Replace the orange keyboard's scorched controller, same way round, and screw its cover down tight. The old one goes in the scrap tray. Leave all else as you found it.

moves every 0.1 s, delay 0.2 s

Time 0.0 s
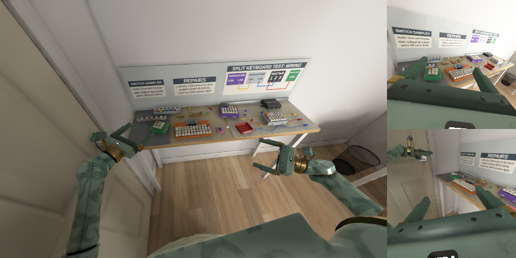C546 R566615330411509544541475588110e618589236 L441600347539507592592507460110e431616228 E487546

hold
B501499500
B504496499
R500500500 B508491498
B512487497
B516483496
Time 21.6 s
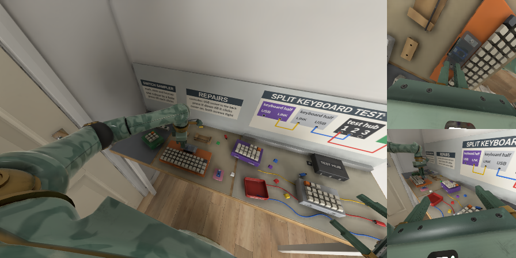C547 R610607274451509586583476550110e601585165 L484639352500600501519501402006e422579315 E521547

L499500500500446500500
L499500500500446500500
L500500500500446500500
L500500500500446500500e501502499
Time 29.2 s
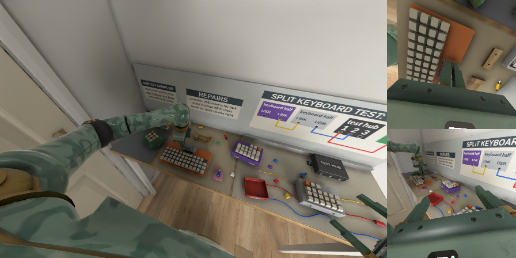C547 R610607274451509586583476550110e601585165 L484638352499600501513499599006e422577316 E521547

L500500500501446500500
L500500500500445500500
L500500500500445499500
L500500500501446499500
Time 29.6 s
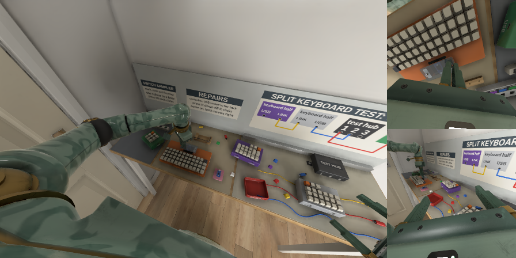C547 R610607274451509586583476550110e601585165 L484638352499600501435499576006e422576317 E521547

L500500500501446500500
L500500500500446500500
L500500500500446500500
L500500500500446500500
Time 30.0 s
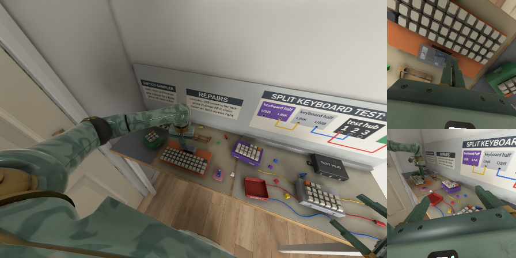C547 R610607274451509586583476550110e601585165 L484638352499600501400499493006e421575317 E521547

L500500500501446500500
L499500500501445500500
L499501500501449499500
L499501500500469499500
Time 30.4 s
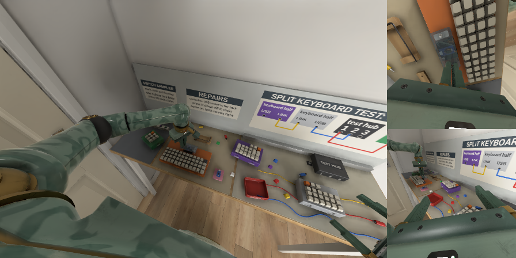C547 R610607274451509586583476550110e601585165 L484638352499600501430500428006e421574318 E521547

L499501500500490500500
hold
hold
L499501500500523500510
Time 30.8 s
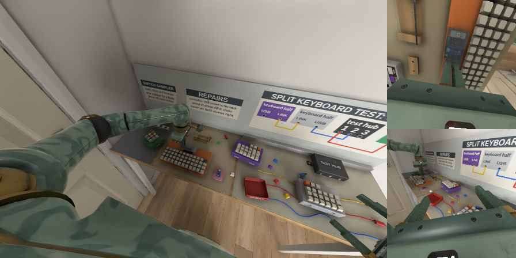C547 R610607274451509586583476550110e601585165 L484638352500600501462501407006e421574318 E521547

L499501500500546500508
L499501500500555501500e501505498
L500499500500556501500
L501499499500555500500
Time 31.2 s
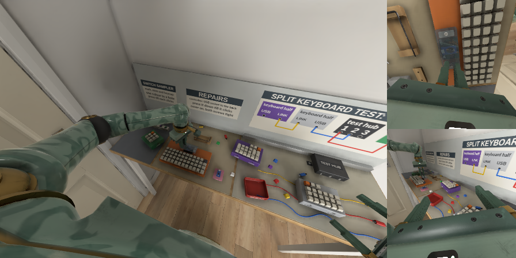C547 R610607274451509586583476550110e601585165 L484639352500600501419500441014e421575317 E521547

L500500499499554500500
L499500500499554500500
L500499501500554500500
L500499500500554500500
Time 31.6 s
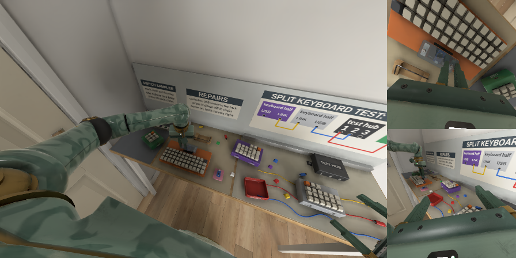C547 R610607274451509586583476550110e601585165 L484639352500600500401500510014e421575317 E521547

L500500499500554500500
L500500500500555500500
L500500500500555500500
L500500500500554500500
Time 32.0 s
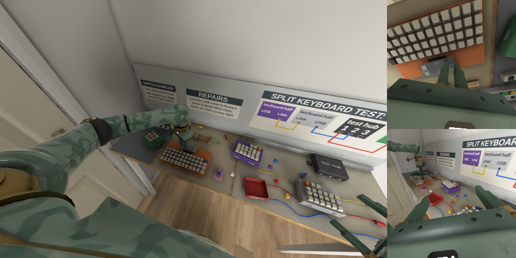C547 R610607274451509586583476550110e601585165 L484638352500600501441499580014e421576317 E521547

L500500499500554501500
L500499499500554501500
L500499500500554500500
L500500500500554500500
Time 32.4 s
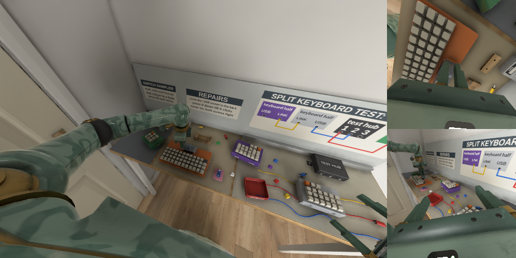C547 R610607274451509586583476550110e601585165 L484638352499600501530499595014e422577316 E521547

L500500500500555500500
L500499500500555500500
L500500500500554500500
L500500500500554500500
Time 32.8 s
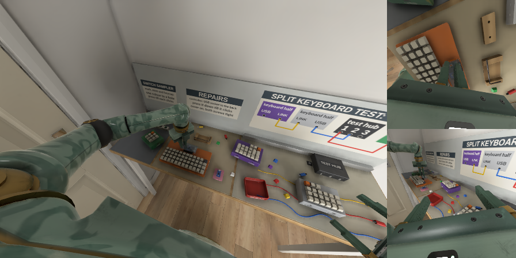C547 R610607274451509586583476550110e601585165 L484638352500600501591500541014e422577316 E521547

L500500500500554500500
L500499499500554500500
L500499499500554500500e501504498
L499500500500555500500
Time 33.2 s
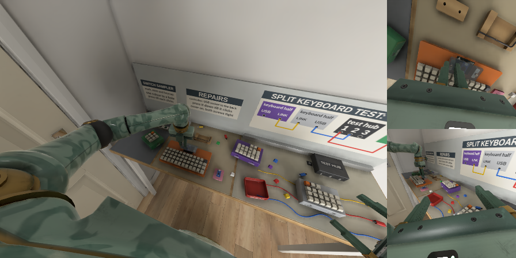C547 R610607274451509586583476550110e601585165 L484638352500600501592500461014e421578316 E521547

L499500500500555501500
L500499500500554501500
L500500500499550500500
L500500500499530500500
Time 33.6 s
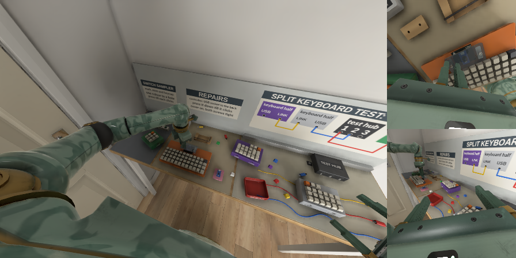C547 R610607274451509586583476550110e601585165 L484638352500600501542501409014e422579315 E521547

L500499500500506500487
L500499500501478500500
L500500500501455500500
L500500500500447499500
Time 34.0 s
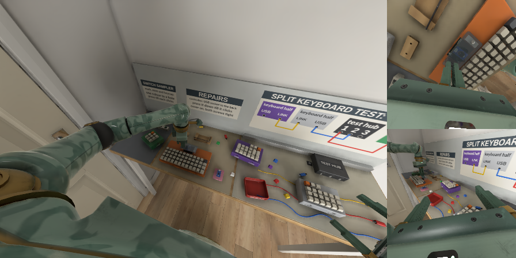C547 R610607274451509586583476550110e601585165 L484638352500600501521501402006e422579315 E521547

L499500500500446499500
L499500500500446500500
L500500500500446500500
L500500500500446500500
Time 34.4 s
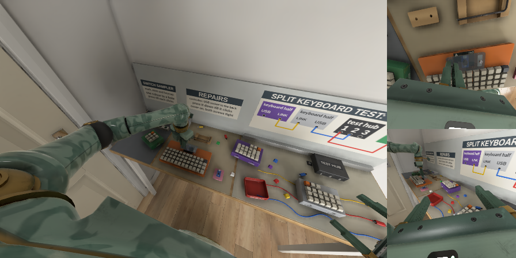C547 R610607274451509586583476550110e601585165 L484638352500600501580500440006e422578315 E521547

L500500500500446500500
L500500500500445500500
L500500500500445500500
L500500500500446500500e501502499
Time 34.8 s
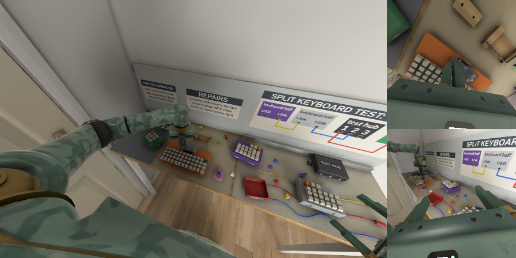C547 R610607274451509586583476550110e601585165 L484638352500600501598500519006e421577316 E521547

L500500500500446500500
L500500500500446500500
L500500500500446500500
L500500500500446500500
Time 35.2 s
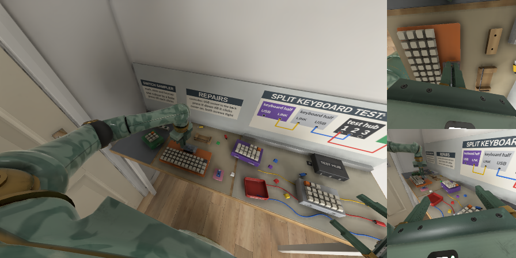C547 R610607274451509586583476550110e601585165 L484638352500600501543499590006e422577316 E521547

L500500500501446500500
L500500500501445500500
L500500500500445500500
L500500500500446500500
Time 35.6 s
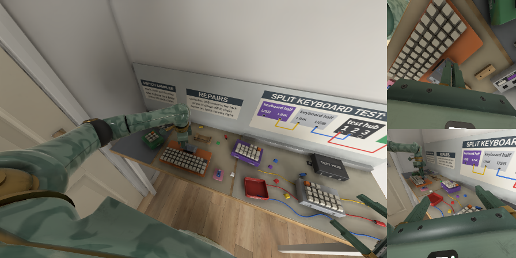C547 R610607274451509586583476550110e601585165 L484638352499600501461499592006e421576317 E521547

L500500500500446500500
L500500500500446499500
L500500500501446500500
L500500500501446500500
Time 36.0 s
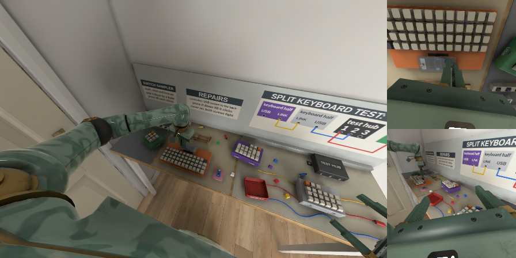C547 R610607274451509586583476550110e601585165 L484638352499600500410499543006e422576317 E521547

L500500500501446500500
L500500500500446500500
L500500500500445499500
L500500500501445499500
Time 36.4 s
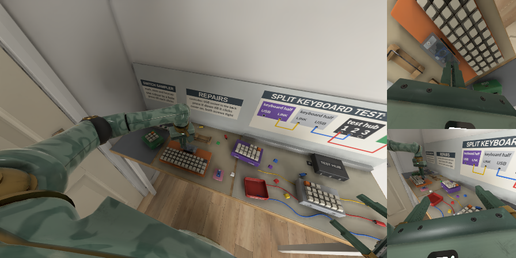C547 R610607274451509586583476550110e601585165 L484638352499600501407499462006e421575318 E521547

L499500500501450500500
L499500500500469500500
hold
hold
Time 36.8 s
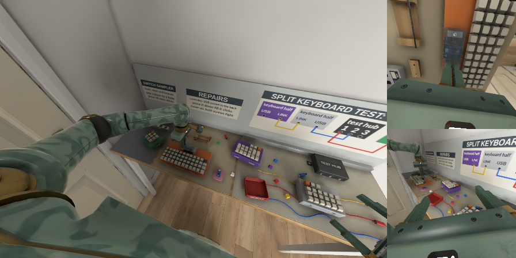C547 R610607274451509586583476550110e601585165 L484638352500600501459501409006e421574318 E521547

L499500500500500500500
L500500500500504500510
L500500500500523500508
L500500500500544500500e501505497
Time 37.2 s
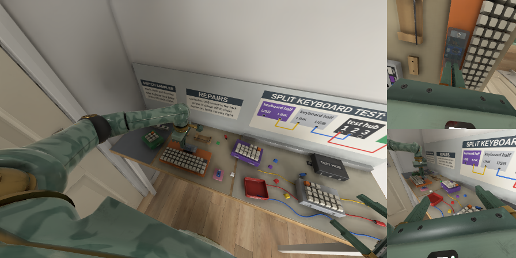C547 R610607274451509586583476550110e601585165 L484638352500600500460500408016e421574318 E521547

L500500500500553500500
L500500499500554500500
L500500499500554500500
L500499500500554500500
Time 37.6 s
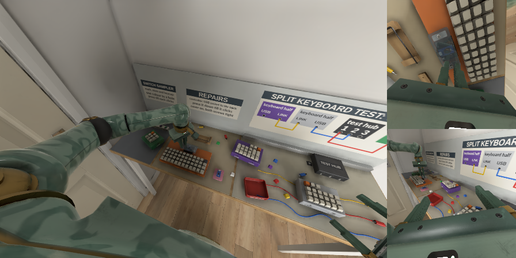C547 R610607274451509586583476550110e601585165 L484639352500600501409500459014e421575317 E521547

L500499500500555500500
L500500500500555500500
L500500500500554501500
L500500500500554501500
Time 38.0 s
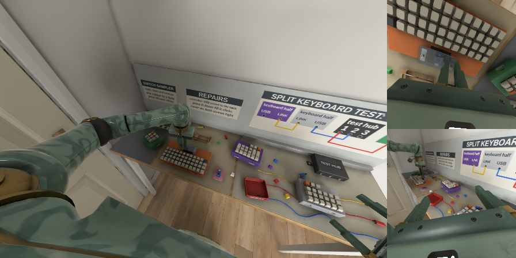C547 R610607274451509586583476550110e601585165 L484639352500600501405500531014e421576317 E521547

L500500500500554500500
L500500499499554500500
L499499499500555500500
L500499500500555500500
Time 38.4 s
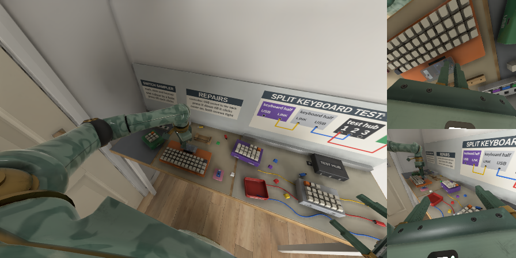C547 R610607274451509586583476550110e601585165 L484639352499600501468499595014e422576317 E521547

L500500500500554500500
L500500500500554500500
L500499500500554501500
L500499500500554501500
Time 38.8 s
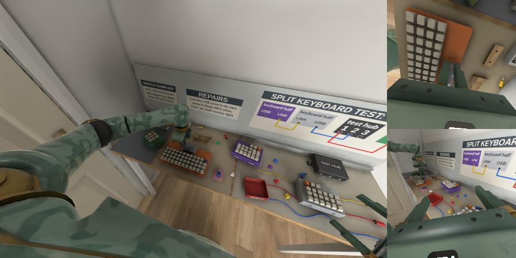C547 R610607274451509586583476550110e601585165 L484639352500600501540499592014e421577316 E521547

L500500500500555500500
L500500500500555500500
L499500500500554500500
L500500499500554500500e500505498
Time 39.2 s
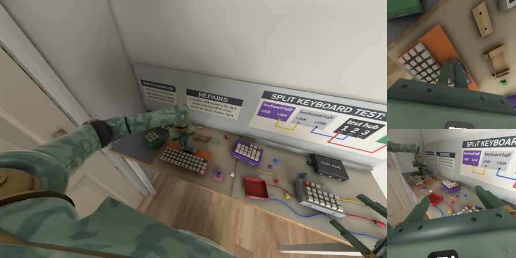C547 R610607274451509586583476550110e601585165 L484639352500600501598500522014e422577316 E521547

L500499499500554500500
L500499500499555500500
L499500500500555500500
L500500500500554500500
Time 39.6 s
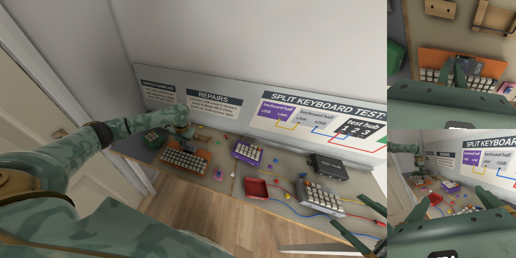C547 R610607273451509586583476550110e601585165 L484638352500600501587501451014e422578315 E521547

L500500500500554500500
L500499500500550500500
L500499500500531500500
L500500500500511500500
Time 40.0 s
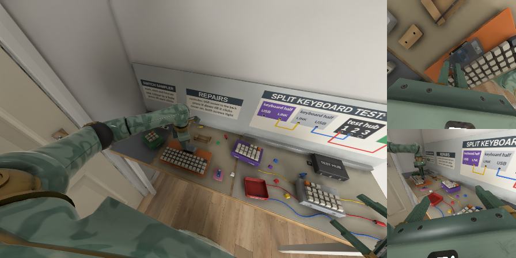C547 R610607273451509586583476550110e601585165 L484639352500600501523501403014e422579315 E521547

hold
hold
hold
hold
hold
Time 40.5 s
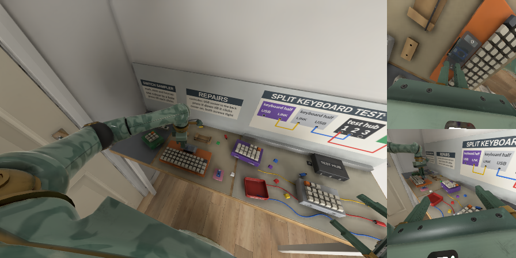C547 R610607274451509586583476550110e601585165 L484639352500600501505501400014e422579315 E521547

L499499500500477500487
L499499500500453500500
L500499500500446500500
L500499500500446500500
L500499500500446500500
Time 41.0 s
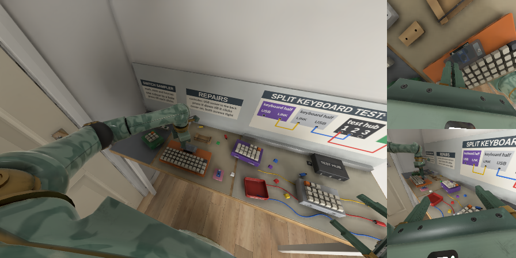C547 R610607274451509586583476550110e601585165 L484639352500600501548501412006e422578315 E521547

L500499500501446500500
L500499500501446500500
L500499500500445500500
L500499500500445500500
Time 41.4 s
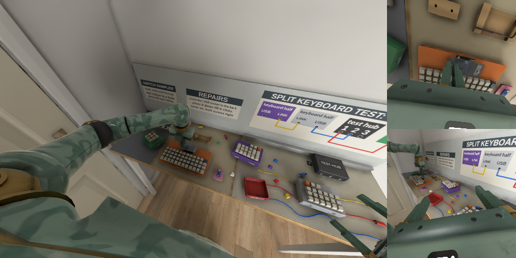C547 R610607274451509586583476550110e601585165 L484638352500600501597500476006e422578316 E521547

L500499500500446500500e500502499
L500499500501446500500
L500499500501446500500
L500499500500445500500
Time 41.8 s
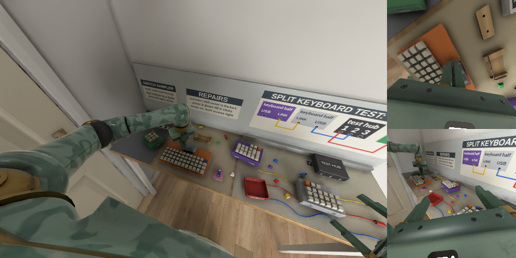C547 R610607273451509586583476550110e601585165 L484638352499600501576500565006e422578316 E521547

L500499500500445500500
L500499500501446500500
L500500500501446499500
L500500500500446499500
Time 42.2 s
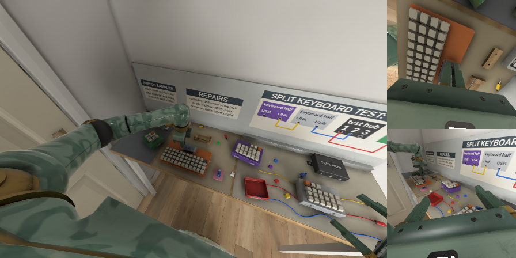C547 R610607273451509586583476550110e601585165 L484638352499600501503499600006e422577316 E521547

L500500499500446500500
L500500500500445500500
L500500500500445500500
L500500500500446500500
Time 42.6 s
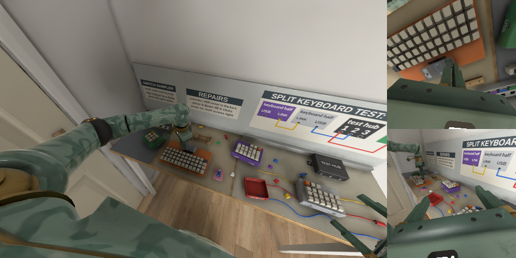C547 R610607273451509586583476550110e601585165 L484638352499600501436499577006e422576317 E521547

L500500500501446500500
L500500500501446499500
L499500500500446499500
L499500500500446500500
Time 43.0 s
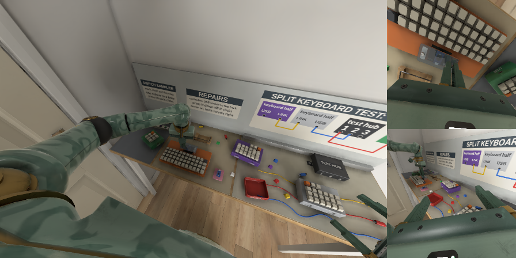C547 R610607274451509586583476550110e601585165 L484638352500600501400500493006e421575317 E521547

L500500500500445500500
L500500500501445500500
L500500500501450500500e500501499
L500500500500469500500
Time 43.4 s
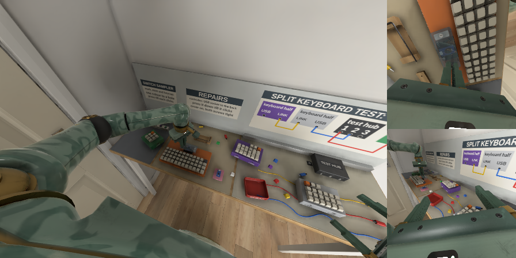C547 R610607273451509586583476550110e601585165 L484638352500600501431500428006e421574318 E521547

hold
hold
hold
L500500500500523500510
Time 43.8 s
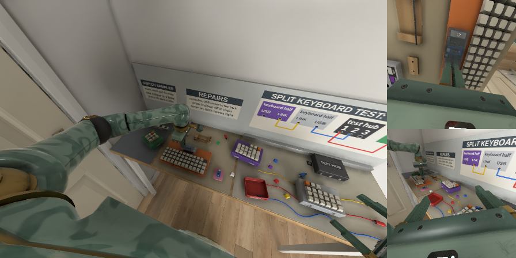C547 R610607274451509586583476550110e601585165 L484638352499600501462500407006e421574318 E521547

L500499500500542500508
L499495499500530500500
L501492499500510500500
L511491496
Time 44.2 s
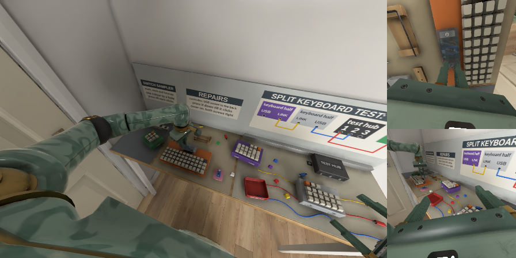C547 R610607274451509586583476550110e601585165 L484638352499600501431500428014e421575317 E521547

L522492491
L530495488
L531498488
L524499491
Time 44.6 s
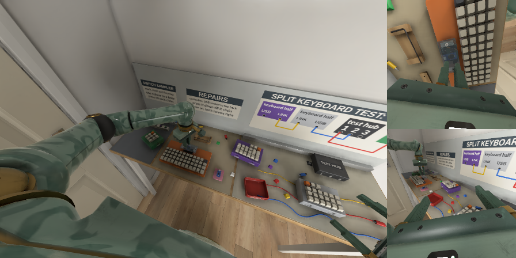C547 R610607274451509586583476550110e601585165 L491635349500600501428500430014e424574319 E521547

L514500494500504500500
L506500497500523500500
L502500499500544500500
L500500500499553500500
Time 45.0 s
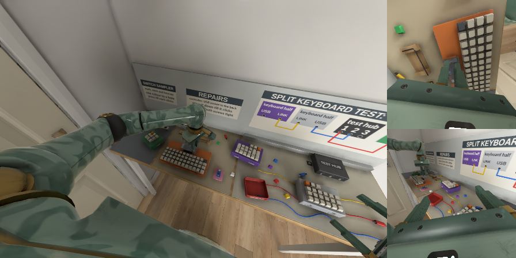C547 R610607274451509586583476550110e601585165 L500635346499600501423500436014e433574320 E521547

L499500500499554500500
L499499500500554500500
L500499500500554500500
L500500500500555500500e501506497
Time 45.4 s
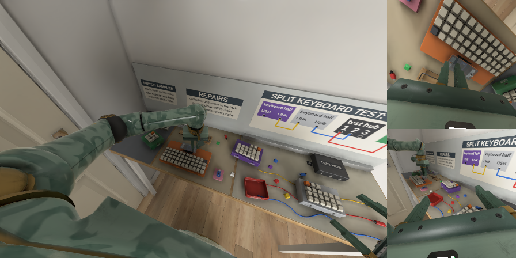C547 R610607274451509586583476550110e601585165 L500635346499600501400499510014e433575320 E521547

L500500500500555500500
L500500499499554500500
L500499500500554501500
L500499500500555500500
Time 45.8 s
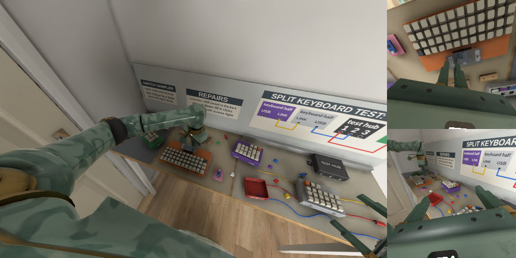C547 R610607274451509586583476550110e601585165 L500635346500600501441499581014e433577319 E521547

L500500500500555500500
L499500500500554500500
L500500499500554500500
L500500499500554501500
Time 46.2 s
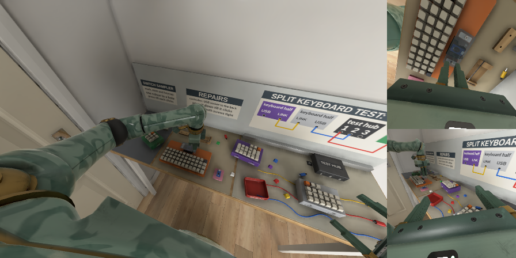C547 R610607273451509586583476550110e601585165 L500635346500600501530499595014e433578318 E521547

L500500500500555501500e501504497
L500499500500554500500
L500499500500554500500
L499500500500555500500
